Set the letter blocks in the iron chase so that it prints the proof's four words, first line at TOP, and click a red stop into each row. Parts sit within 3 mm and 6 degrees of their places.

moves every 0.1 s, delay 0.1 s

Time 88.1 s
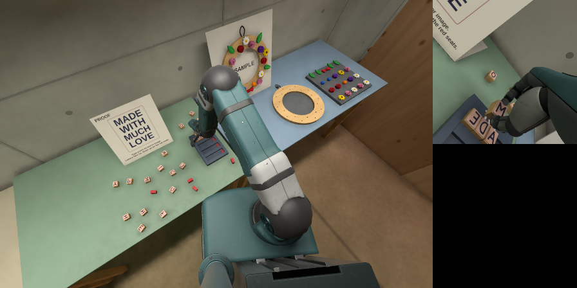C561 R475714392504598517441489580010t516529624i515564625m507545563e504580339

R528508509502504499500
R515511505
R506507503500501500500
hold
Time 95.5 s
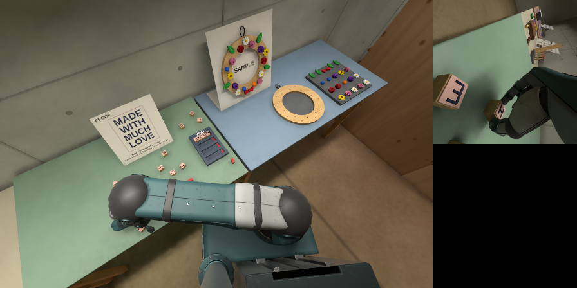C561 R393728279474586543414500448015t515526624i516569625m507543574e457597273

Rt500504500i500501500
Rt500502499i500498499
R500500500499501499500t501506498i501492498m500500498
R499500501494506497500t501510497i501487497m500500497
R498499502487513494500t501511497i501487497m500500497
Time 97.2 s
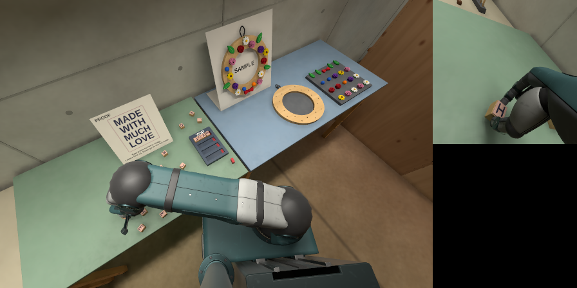C561 R393724282495599486405500532012t515528624i516566625m507544563e459591279

R518486551503507501500
R523495557503508501500
R527499559503509500500
R529500558503509500500
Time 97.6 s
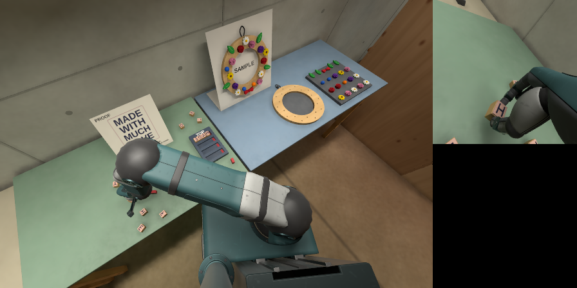C561 R400718302492599490409497541012t515528624i516566625m507544563e463585290

R532500557503509500500
R535500555503509500500
R537500553504509500500
R539500550504509500500
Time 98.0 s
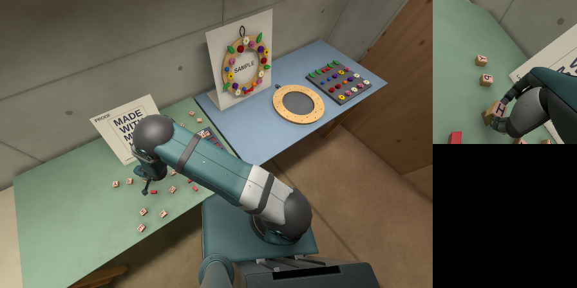C561 R413717326491599495416495554012t515528624i516566625m507544563e469583304

R542500548503509499500t502512497m500501499
R543500546503509499500
R545500543504509499500
R547500541504509499500
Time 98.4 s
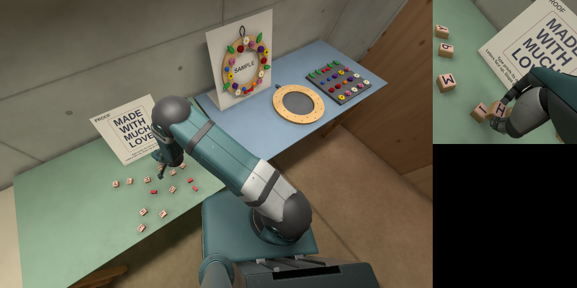C561 R430718347491600501424493564012t515528624i516566625m507545562e477582317

R548500538503509499500
R549500535503509498500
R551500532503509498500
R552500529504509498500
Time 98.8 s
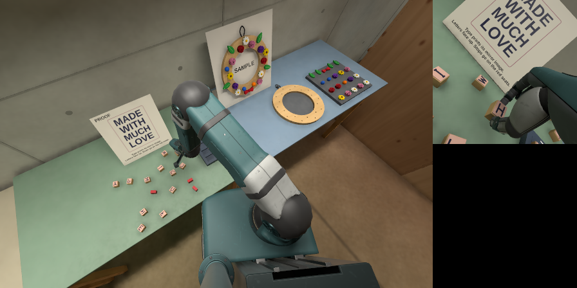C561 R451718363494600507433490574013t515528624i516566625m507545562e487582328

R551500526503509498500
R548500522503508498500
R537499516503506499500
R524500509501504499500
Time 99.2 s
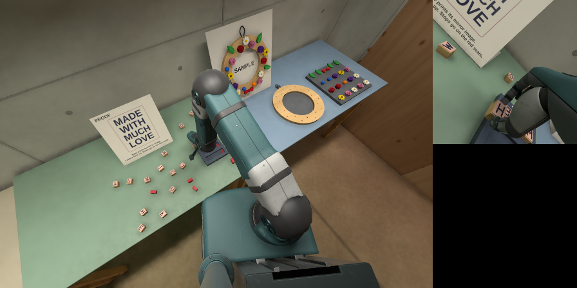C561 R472718374497599512443488581013t515528624i516566625m507545562e499581336

R512500505
hold
R502500501
R501500501500500500500
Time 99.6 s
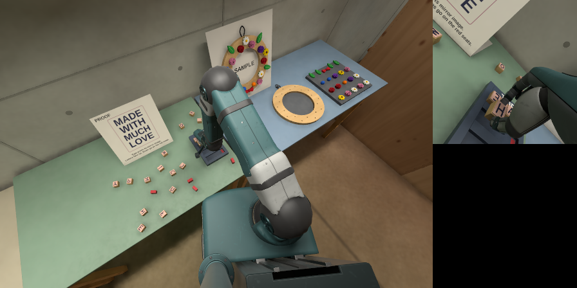C561 R478718376499599513446488583013t515528624i516566625m507545562e502581338

hold
hold
R501505500500501501500
R502510500500502502500
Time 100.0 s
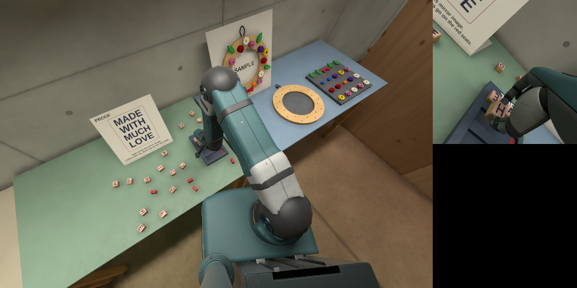C561 R478718377499599514446488583013t515528624i516566625m507545562e503581338

R502511500
R501509500500501501500
R499506500
R499504499
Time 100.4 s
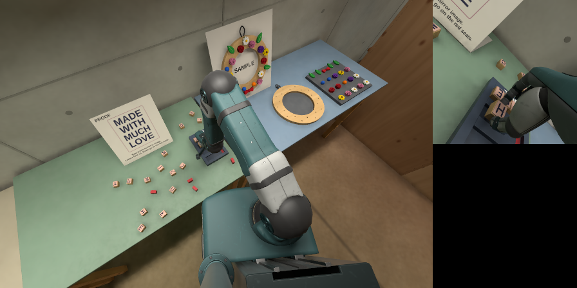C561 R479722377497599514448487585013t515528624i516566625m507545562e502585340

R500503498
R501502498499500499500
R500501500496500498500
R499502501493500497500
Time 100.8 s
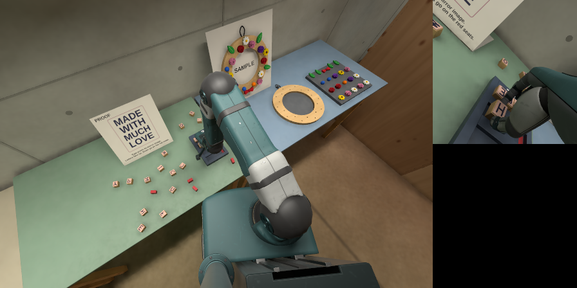C561 R479723376497599513448487585012t515528624i516566625m507545562e502587340

R498504501493500496500t502510498
R498505501494500497500
R498504500496500498500
R498503499
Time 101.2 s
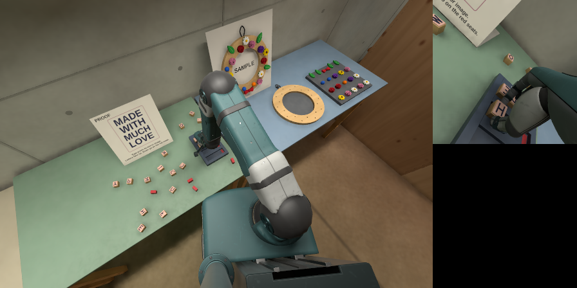C561 R478725376502600503448499585012t515528624i516566625m507545562e502586340

hold
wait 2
Rt501505499i501494499
R500499499t500501500i500499500
Rt500498500i500502500
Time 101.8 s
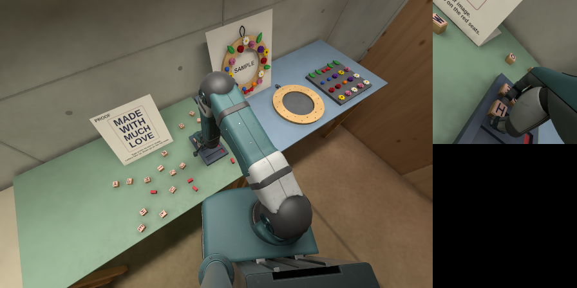C561 R477725376503600502448500585013t516528624i516567625m507545562e501586340

Rt500497500i500503500
hold
hold
Rt500498500m500500501
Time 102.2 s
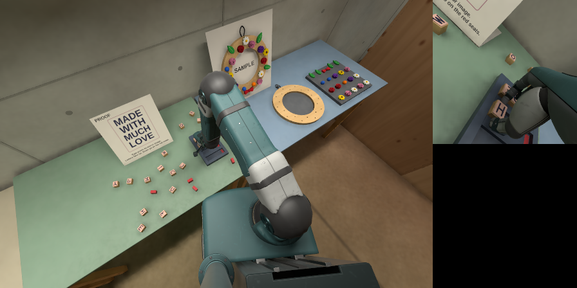C561 R477725376503600502448500585017t515525624i516570625m507545562e501586340

R500499500m500499505
R500494500
R500488501t500497500i500502500m500499507
R500484506499502501500m500500506
R499483514497505501500m499500505
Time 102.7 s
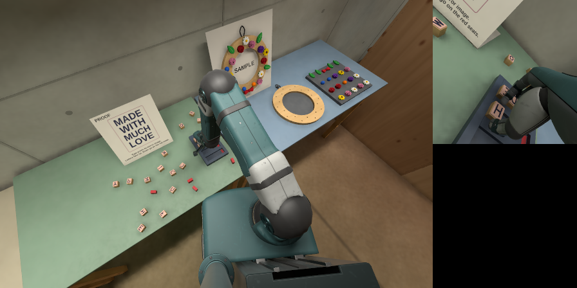C561 R477723376503600502448500585019t515524624i516571625m507544568e502583339

R497489526495507502500m499500504
R496496536494510502500
R497500541493512503500i499500500
R498500543493512503500
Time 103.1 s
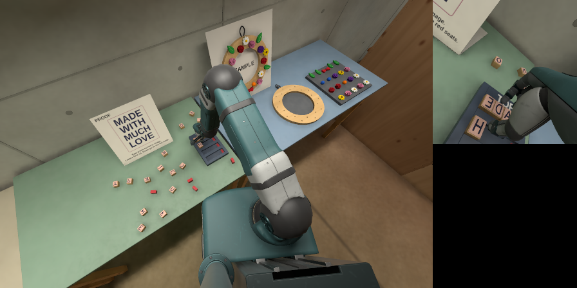C561 R476718386500600495457504590021t515522624i516572625m506544573e504581339

R499499544493512502500
R501499544493513503500
R502500545493513503500
R503501544494512502500
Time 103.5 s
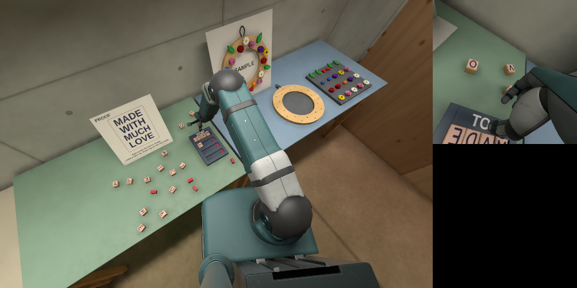C561 R475718405494599484475514596021t515522624i515573625m506544574e508588343

R504502539495511502500
R504504531496509502500
R503508520498506501500
R502510510499503501500
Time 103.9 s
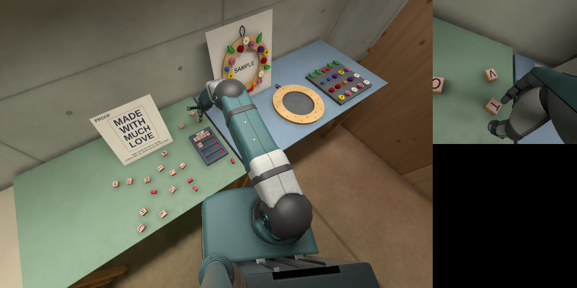C561 R476719421488597477490522597021t515522624i515573625m506544574e511600347

R501507503
hold
hold
hold
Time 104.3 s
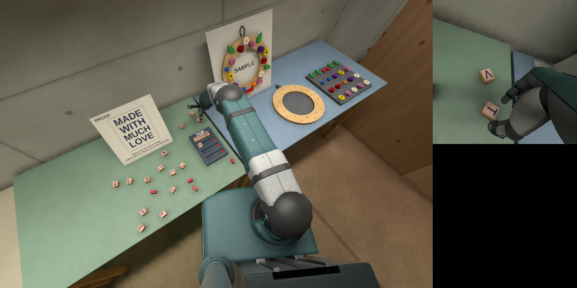C561 R476722423487596476493523597021t515522624i515573625m506544574e511605348

R497509501
R495517501t500504500i500495500
R494517500501499500500
R495512500t500504500i500495500
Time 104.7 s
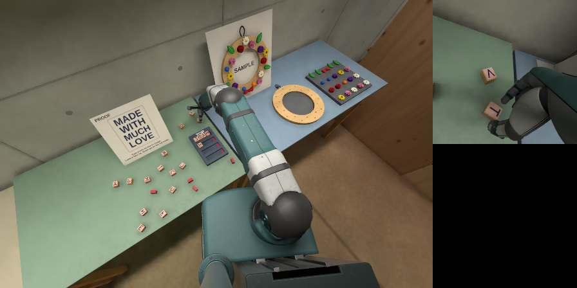C561 R475726424487596476493523597021t515522624i515572625m506544574e510609348

R498507500t500503500i500494500
R500503500500500500500t500503500i500494500
Rt500503500i500494500
Rt500499500i500498499
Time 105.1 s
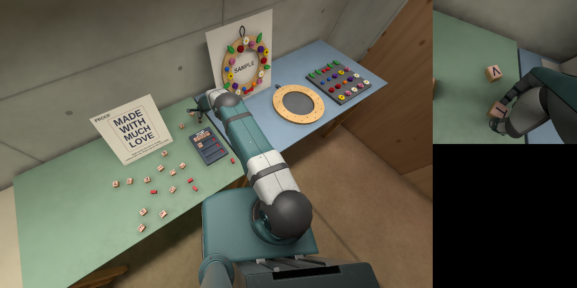C561 R474729424487596477492522597013t515526624i515565626m506544574e510612348

Rt500504499i501494498
Rt501510498i502490497m500500497
R500499500t501514497i502488497
R500493500m500500497
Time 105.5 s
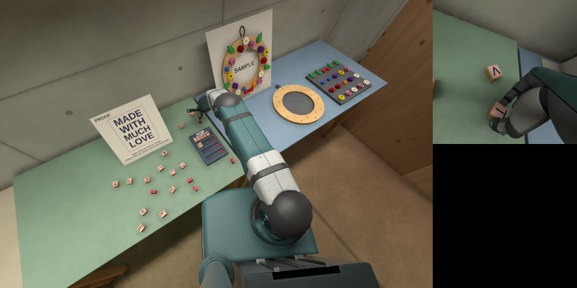C561 R474729424487596477492522597011t515527624i516563625m506544573e510612348

R499486498500498499500t501513496i501488496m500500497
R494479491499491496500t501513497i501487496m500500497
R489476484498482492500m500500497
R482483473496471488500t501512497m500500497
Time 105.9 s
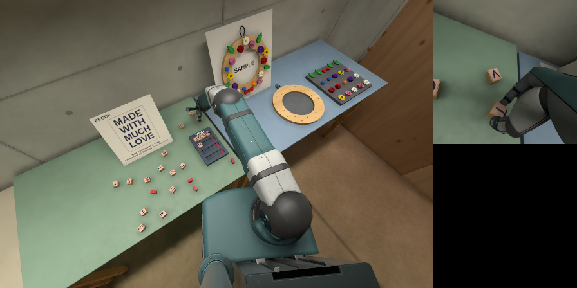C561 R473724422491597476487523596010t515528624i515563625m506544569e509607347

R477492463495461485500
R476498457494455484500i502487496m500500497
R477500455494452484500
R479501454493451485500m500500497
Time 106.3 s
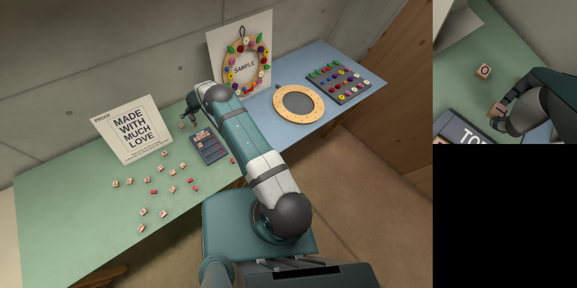C561 R466719407525593475445535576010t515528624i515563625m506544566e502600343

R481501453492451487500
R484501453492451488500
R487501453491450490500
R490501453491451491500
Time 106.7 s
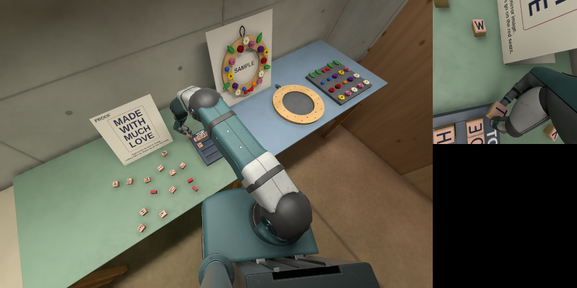C561 R459719388555584497418554518010t515528624i515563625m506544563e492598337

R492503454490452492500
R495510461491459494500
R498517471492469495500
R500519483495481497500
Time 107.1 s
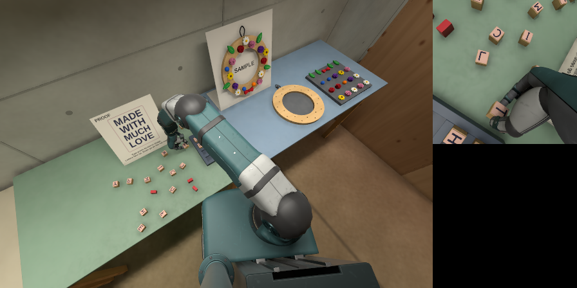C561 R455721371556579526434561456010t515528624i515563625m506544563e483596330

R500516493498492499500
R500511498499498499500
R501507500
R501503500500500500500
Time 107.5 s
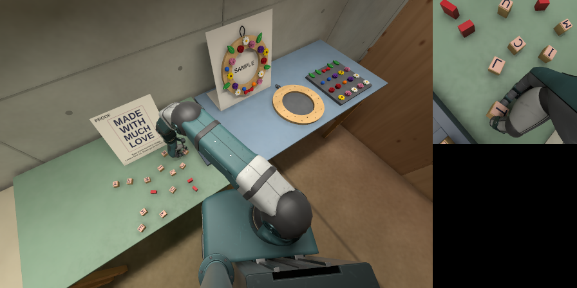C561 R455728366553579532445560442010t515528624i515563625m506544563e481602328

hold
R500500500
hold
Rt501509497i502490497m500501500
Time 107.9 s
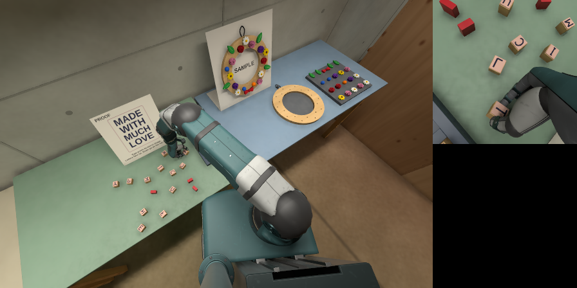C561 R455729366553579532445560442010t515528624i515563625m506544563e481603328

R501499501t500503499i500497499m500501500
R502498501t500499500i500501500m500499500
R502498502t500497500i500503500m500499500
R501498502t500495500i500505500
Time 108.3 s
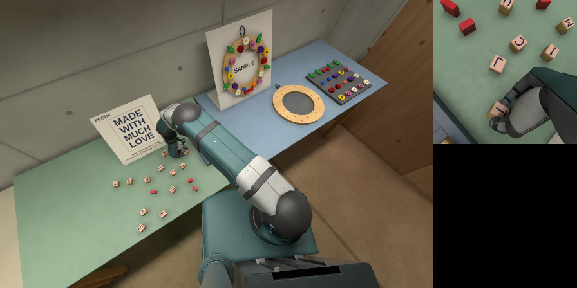C561 R455728366553579532445560442012t515527624i515564626m506544563e481603329

R501498501500501500500t500492500i500509499m500501504
Rt500496500i500507500m500500506
Ri500504500m500501507
Rm500500506
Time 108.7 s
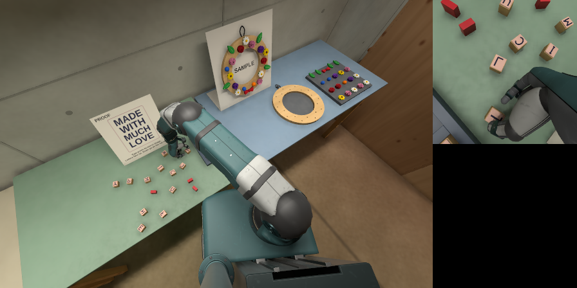C561 R456728367553579532445560443022t515521624i515572625m506544568e481602329

R500499500t500498500i500502500m500499505
R500493500
R500487500501502501500i500501500m500500502
R501482500504508503500
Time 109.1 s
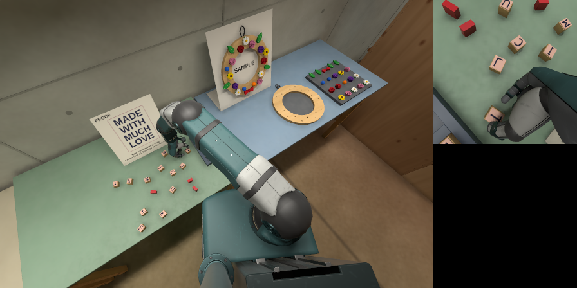C561 R456726367553579532444560443024t515519624i515574625m506543573e482601329

R501480501506514505500
R502487502508520507500
R502495503510525509500
R503498503510527511500
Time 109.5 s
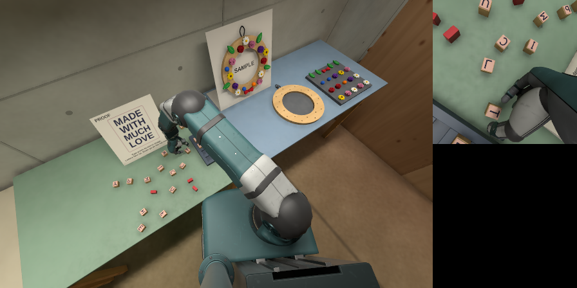C561 R456720367554580527428560465025t515519624i515574625m506544574e483591328

R503499503509527512500
R503499502509527513500
R503499502508527514500
R504499503507527515500
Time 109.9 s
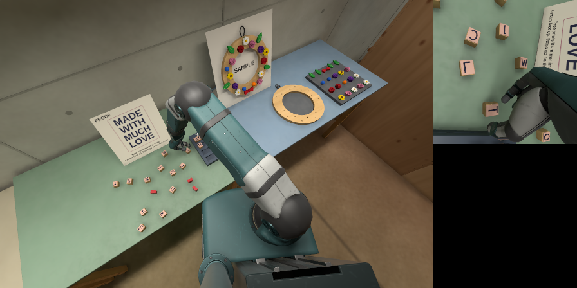C561 R457719368547587517412547506025t515519624i515574625m506544574e487584328

R505500503506526516500
R505501502506526517500
R504503502505525518500
R505506502504523518500
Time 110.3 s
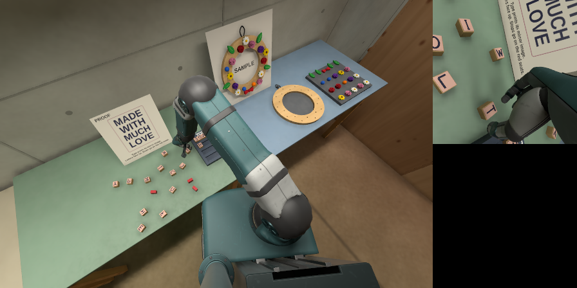C561 R458720369532594510412525541025t515519624i515574625m506544574e490581329

R505509502503521517500
R504508501502515513500
R503506500501509509500
R501503500501505504500
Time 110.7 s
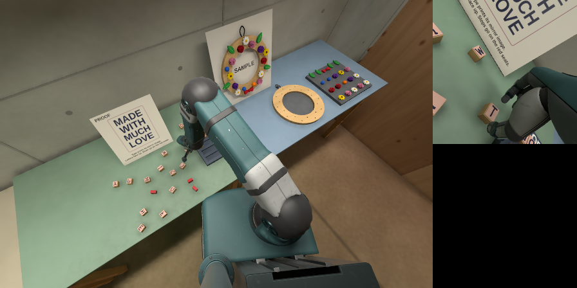C561 R459723369510599507426502568025t515519624i515574625m506544574e491584332

hold
R500500501500500500500
hold
R501501500
R500505500501499500500
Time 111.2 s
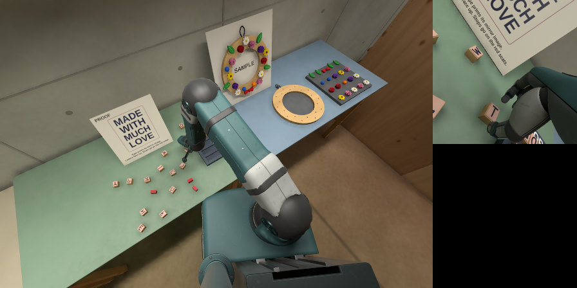C561 R459724370507599507428500570025t515519624i515574625m506544574e491585332

R499510500501498499500t500505500i500495500
R499510499
R499508499i500495500
R500505499t500503500i500495500
